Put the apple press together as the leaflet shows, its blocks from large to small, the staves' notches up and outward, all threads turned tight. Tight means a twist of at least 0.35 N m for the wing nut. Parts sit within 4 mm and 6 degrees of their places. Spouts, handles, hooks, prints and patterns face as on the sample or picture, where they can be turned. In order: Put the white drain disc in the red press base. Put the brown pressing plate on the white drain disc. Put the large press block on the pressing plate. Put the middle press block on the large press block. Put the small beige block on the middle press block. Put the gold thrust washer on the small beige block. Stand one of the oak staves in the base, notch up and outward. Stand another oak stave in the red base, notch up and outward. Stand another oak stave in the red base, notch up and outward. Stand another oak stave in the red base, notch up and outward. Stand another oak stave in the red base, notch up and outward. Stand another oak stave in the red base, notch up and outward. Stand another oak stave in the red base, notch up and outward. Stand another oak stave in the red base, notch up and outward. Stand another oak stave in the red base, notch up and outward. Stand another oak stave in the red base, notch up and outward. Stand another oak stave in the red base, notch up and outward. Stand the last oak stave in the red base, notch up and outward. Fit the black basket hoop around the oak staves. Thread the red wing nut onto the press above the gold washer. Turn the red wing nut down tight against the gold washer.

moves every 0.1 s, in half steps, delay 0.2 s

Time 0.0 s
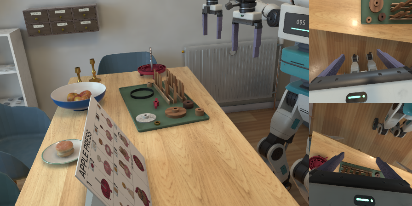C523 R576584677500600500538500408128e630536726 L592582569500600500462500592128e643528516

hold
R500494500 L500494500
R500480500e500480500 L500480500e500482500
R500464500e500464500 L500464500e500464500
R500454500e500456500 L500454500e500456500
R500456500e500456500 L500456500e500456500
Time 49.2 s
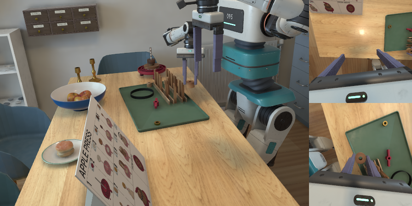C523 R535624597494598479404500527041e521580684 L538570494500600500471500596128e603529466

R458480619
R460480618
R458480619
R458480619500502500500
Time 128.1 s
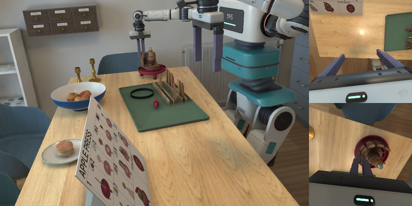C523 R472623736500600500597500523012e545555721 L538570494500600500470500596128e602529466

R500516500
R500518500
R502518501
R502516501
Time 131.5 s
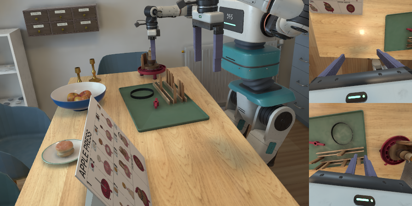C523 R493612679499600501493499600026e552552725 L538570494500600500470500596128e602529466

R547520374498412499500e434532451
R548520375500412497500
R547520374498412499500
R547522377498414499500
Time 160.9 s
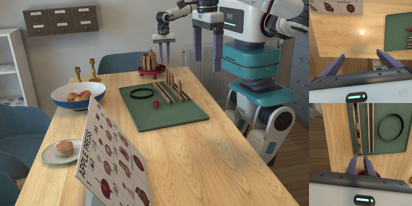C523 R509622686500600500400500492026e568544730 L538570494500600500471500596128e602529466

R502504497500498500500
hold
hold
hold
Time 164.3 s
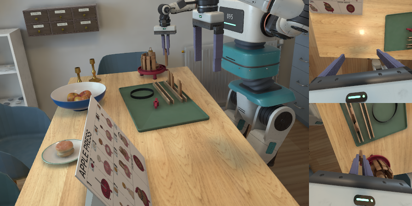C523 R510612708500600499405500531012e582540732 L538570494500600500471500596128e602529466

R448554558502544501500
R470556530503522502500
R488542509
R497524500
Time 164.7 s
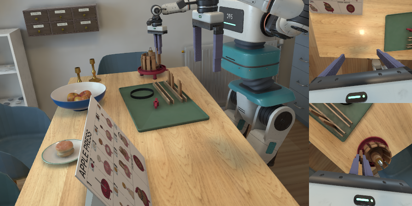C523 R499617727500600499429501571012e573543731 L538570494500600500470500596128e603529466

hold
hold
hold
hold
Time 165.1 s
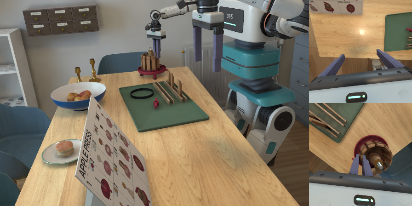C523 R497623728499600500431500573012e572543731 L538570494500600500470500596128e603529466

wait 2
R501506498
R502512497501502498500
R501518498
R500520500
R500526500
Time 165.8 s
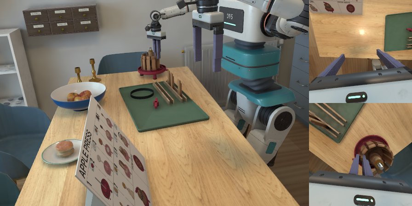C523 R498624728500600500431500573012e572543731 L538570494500600500471500596128e603529466

R500532500
R500534500
hold
hold
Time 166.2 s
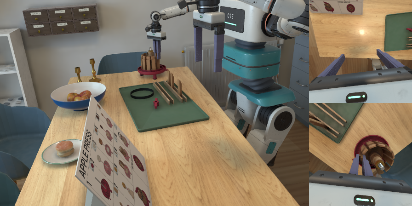C523 R498624728499600500432499573012e571543731 L538570493500600500471500596128e603529466

R500522500
R500510500
R500498500
R500486500
R500484500
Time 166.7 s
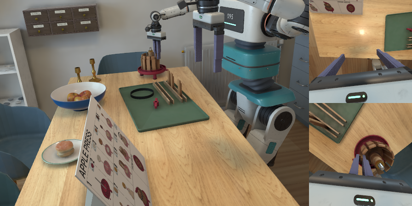C523 R498624728500600500432500573012e571543731 L538570493500600500470500596128e603529466

hold
hold
hold
hold
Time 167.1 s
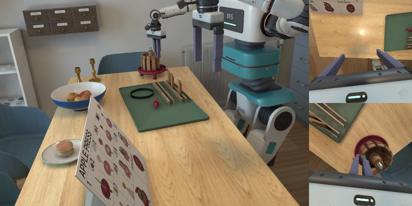C523 R498622728500600501432500573012e572543731 L538570494500600500470500596128e603529466

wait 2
R500504503
R500508503498500499500
R500512500
R500516500500498500500
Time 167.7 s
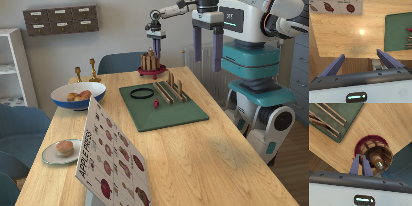C523 R498622728500600501432500573012e572543731 L538570494500600500471500596128e603529466

R500518500
R500518500
R500516500
R500514500
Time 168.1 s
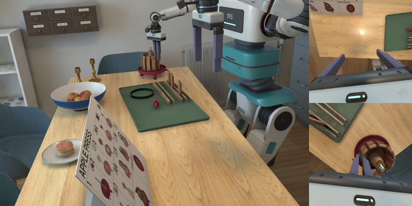C523 R498626728500600500431500572012e571543731 L538570494500600500470500596128e603529466

R500508500
hold
hold
R500502500500500500511
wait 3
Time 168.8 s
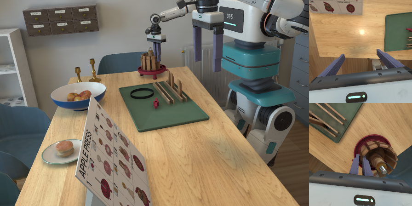C523 R498628728501600500431500572012e570543731 L538570494500600500470500596128e603529466

hold
hold
hold
hold
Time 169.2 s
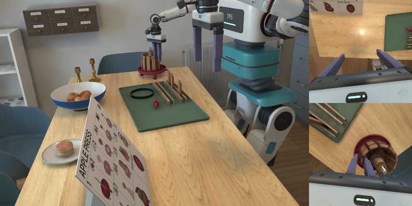C523 R498628728501600500431500572023e570543731 L538570494500600500470500596128e603529466

hold
hold
R500486500
R500470500
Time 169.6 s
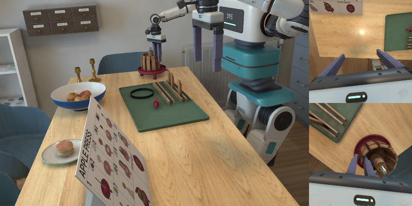C523 R498628728501600500431500572023e570543731 L538570494500600500470500596128e603529466

R500444500
R502422494500498500500
R510420465500486500500e513502503
R518434431500470500503
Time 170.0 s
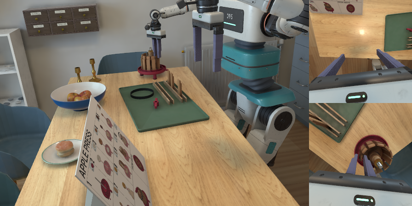C523 R498619728500600500431500572023e572543731 L538570494500600500470500596128e603529466

R525466406500458500500
R532496390500452497500
R534516384498450499500
R532526383498448499500
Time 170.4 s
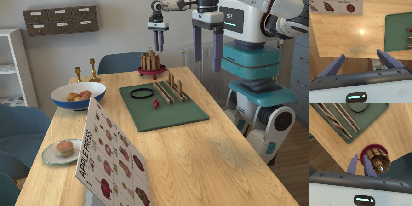C523 R502608712500600501416499554026e575542731 L538570494500600500471500596128e602529466

R534528384498448499500
R532528383498450499500
R531530385498452499500
R530532389498452499500
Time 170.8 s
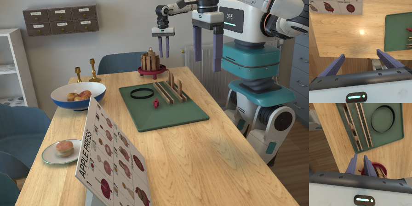C523 R509613687500600501402500518026e571543731 L538570494500600500470500596128e602529466

R527536402498456499500
R522536419497464500500
R516534447497478500500
R508526473498488499500
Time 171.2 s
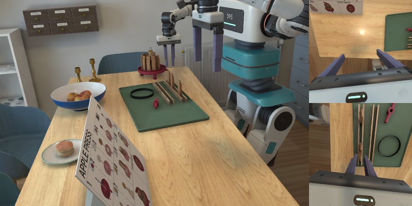C523 R515620665500600501401500484026e558549727 L538570494500600500471500596128e602529466

R505514491
hold
R500500500
hold
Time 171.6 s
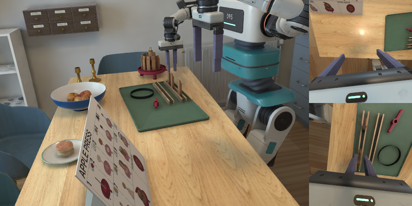C523 R517625659500600500403500475026e552552725 L538570494500600500471500596128e602529466

hold
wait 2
R500510500
R500524500500502500500
R502542501500506500500
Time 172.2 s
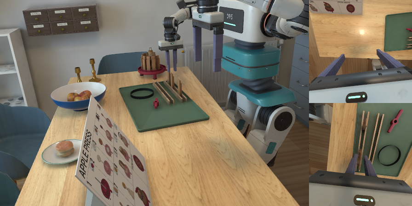C523 R517625659500600500403500476026e552552725 L538570494500600500470500596128e602529466

R502552501500506500500
R500544500499504502500
R499530502
R500514503500502500500
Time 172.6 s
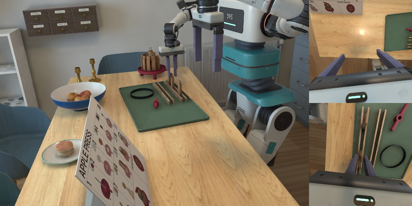C523 R517634659500600500402500479026e552554725 L538570494500600500470500596128e602529466

hold
hold
R501500498500500500474
hold
R500500500
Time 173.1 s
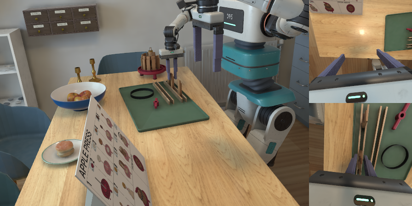C523 R517637659500600500402500480026e552555724 L538570494500600500470500596128e602529466

hold
hold
hold
R500486500
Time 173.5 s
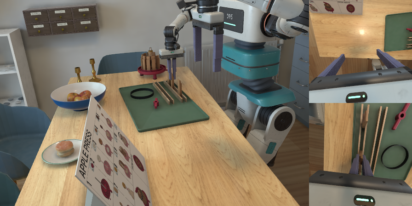C523 R517637659500600500402500480012e552555724 L538570494500600500470500596128e602529466

R500468500
R500438500
R499414502
R495394506500502500500
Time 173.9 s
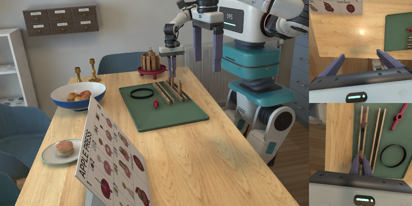C523 R517632659500600500402500480012e552554725 L538570494500600500470500596128e602529466

R491388515500504500500
R475402546501508498500
R458424577501514498500
R453444597500520500500
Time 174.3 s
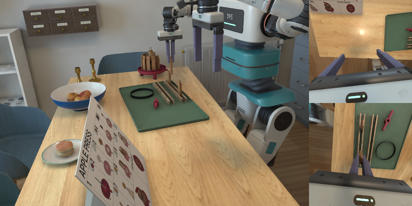C523 R515610662499600499402499482012e554550726 L538570494500600500470500596128e602529466

R452458607502522501500
R458468614503522500500e534492511
R465472617502522501500e530496510
R473474620502522501500e531498509
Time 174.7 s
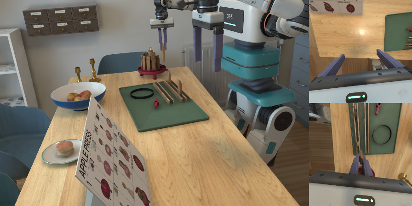C523 R505598684500600499400500497012e563545729 L538570494500600500471500596128e602529466

R481474622502522501500
R490480624503522500500
R497488624503522500500
R504510619503522500500
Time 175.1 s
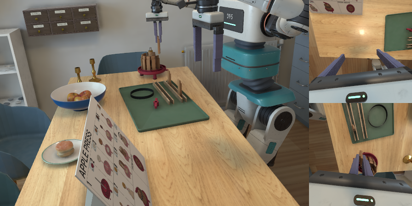C523 R500592710500600499401500513012e569545731 L538570494500600500471500596128e603529466

R508536607504520501500
R506576568503512502500
R502606527502504501500
R501612506e509506502
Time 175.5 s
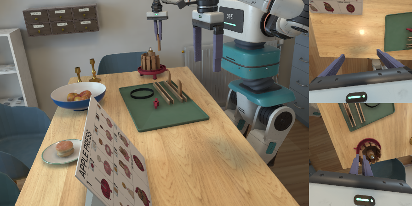C523 R502596734500600500404500528012e575543731 L538570494500600500471500596128e603529466

R500598500
R498568499
R500542500
R500520500
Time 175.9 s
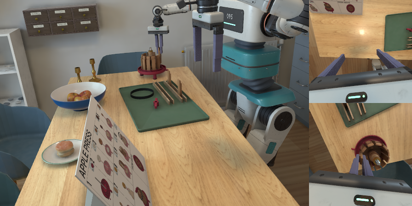C523 R502619735500600500404500528012e577543732 L538570494500600500470500596128e603529466

hold
hold
hold
hold
hold
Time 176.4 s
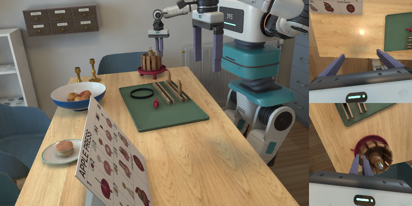C523 R502623735500600500404500529012e576543732 L538570494500600500470500596128e603529466

hold
R500506500
R500512500
R500518497
R500520497
R500520500
R500516500
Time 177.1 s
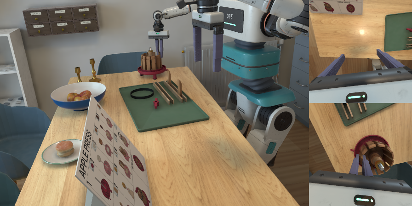C523 R502624735500600500404500529012e576543732 L538570494500600500471500596128e603529466

R500510500
hold
hold
R500502500500500500511
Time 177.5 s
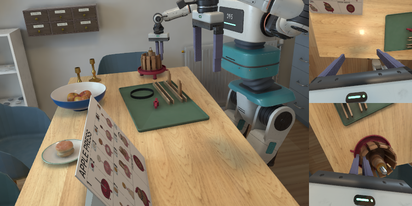C523 R502628735500600500404500528012e575543732 L538570494500600500471500596128e603529466

hold
hold
hold
hold
hold
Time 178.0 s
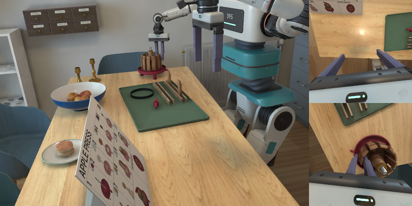C523 R502629735500600500404500528023e575543732 L538570494500600500471500596128e603529466

hold
hold
hold
hold
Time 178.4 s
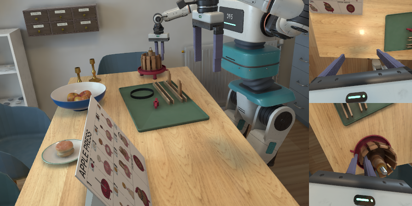C523 R502629735500600500404500528023e575543732 L538570494500600500470500596128e603529466

hold
hold
R500486500
R500466500
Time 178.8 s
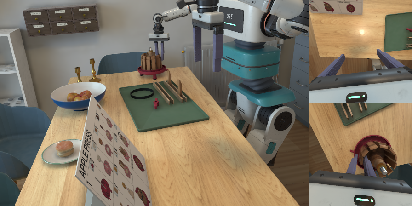C523 R502628735500600500404500528023e575543732 L538570494500600500471500596128e603529466

R500438500
R501418493
R509424459500490500500
R516444421500478500503
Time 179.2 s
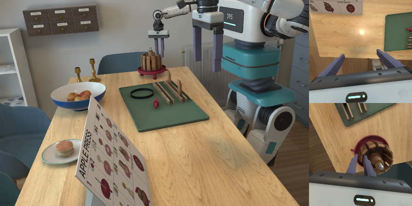C523 R502621735500600500404500528023e576543732 L538570494500600500470500596128e603529466

R519478393500472497500e504504501
R522510383500470497500e497506500
R523528379498468499500e490506500
R523534379498468499500e474508498
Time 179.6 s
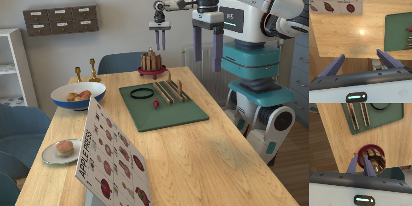C523 R505609720500600500401500516026e579542732 L538570494500600500470500596128e602529466

R523538379498470499500e467508497
R522538383498470499500e454514495
R522538393498472499500
R517534409497476500500
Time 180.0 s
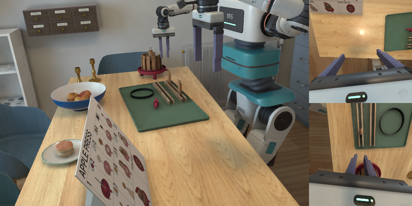C523 R509616694500600501400500492026e574544731 L538570494500600500471500596128e602529466

R513530437497484500500
R507524465498492499500
R502514484498496499500
hold
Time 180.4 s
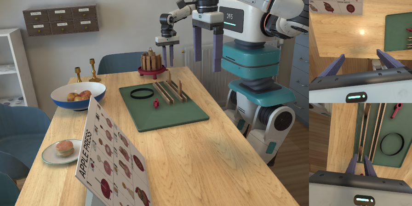C523 R513623675500600500403500475026e564547729 L538570494500600500471500596128e603529466

hold
hold
hold
hold
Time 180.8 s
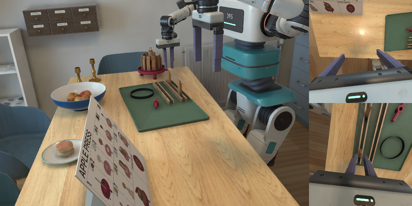C523 R513625673500600500404500473026e562547729 L538570494500600500471500596128e603529466

hold
R500510500500502500500
R500524500
R500540500502504501500
R502550501502506501500
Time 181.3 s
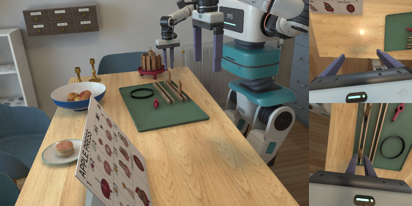C523 R513627673500600500403500474026e562547729 L538570494500600500470500596128e603529466

R500544503500506500500
R500530500
R500514500499502502500
hold
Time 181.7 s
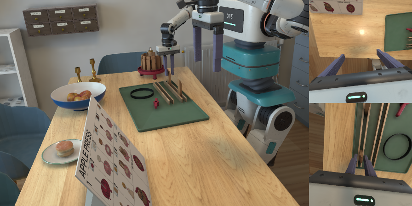C523 R513636673500600500403501478026e560549728 L538570494500600500470500596128e603529466

R500500500
R500500500500500500474
hold
R500500500
hold
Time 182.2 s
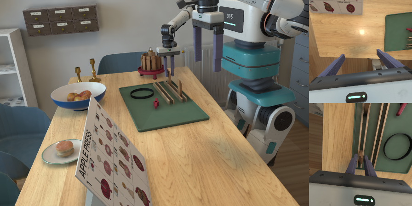C523 R513637673500600500402500478026e560549728 L538570494500600500470500596128e603529466

hold
hold
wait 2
R500486500
R500468500
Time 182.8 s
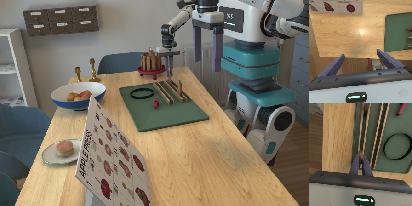C523 R513637673500600500402500478012e560549728 L538570494500600500470500596128e603529466

R499440502
R498418506
R496408532
R490408563
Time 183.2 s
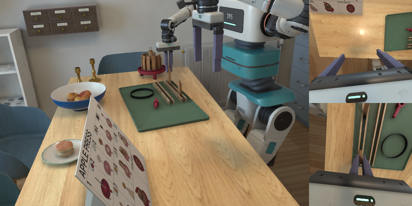C523 R513630673500600500402500478012e562548729 L538570494500600500470500596128e603529466

R486420587
R483436601e547494508
R481446609e541496506
R482452612e532500504
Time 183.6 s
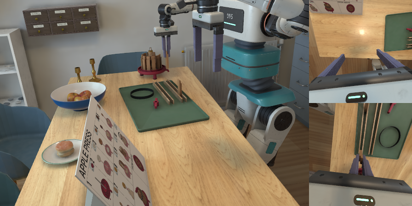C523 R511609688500600499402500478012e571544731 L538570494500600500471500596128e603529466

R482456615503498500500
R481458617
R479462615
R479470615
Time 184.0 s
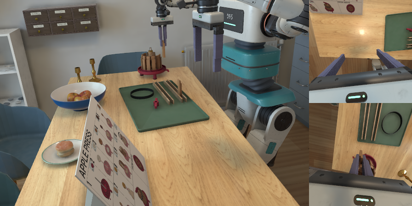C523 R507598712500600499403500477012e578544732 L538570494500600500471500596128e603529466

R479492615
R481520607
R487566569
R494604528e506506502
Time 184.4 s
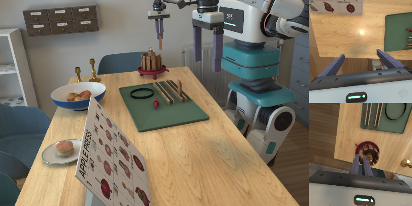C523 R503594737500600499403500477012e576543732 L538570494500600500471500596128e603529466

R498612506
R498598499
R501570498
R498542499
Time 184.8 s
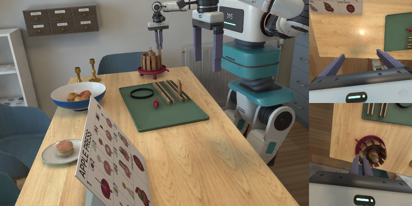C523 R502614743500600500403501477012e576544732 L538570494500600500471500596128e603529466

R500518500
R500506500
hold
hold
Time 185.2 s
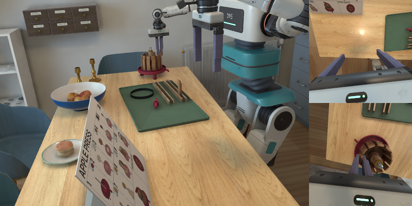C523 R502622743500600500403500477012e575544732 L538570494500600500470500596128e603529466

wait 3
R500504500
R500512503500498500500
R500518503
R500520500
R500518500
